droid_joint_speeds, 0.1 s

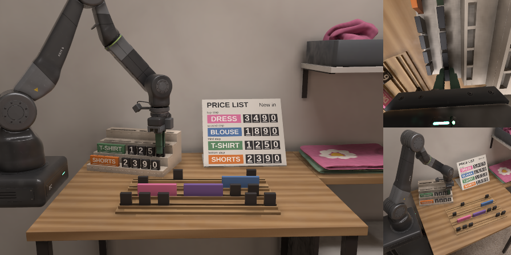R joints -24 41 98 0 42 -137, 493 124 878, 0 0 -100, 31 95 0, 11. Torso joints 465. Base. Camera 573 -1167 1225, 2 98 -20, 100 -3 -1

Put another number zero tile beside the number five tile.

[-0.01, 0.01, 0.00, -0.02, 0.00, 0.02, 0.78, 0.000, 0.000, 0.000, 0.00]
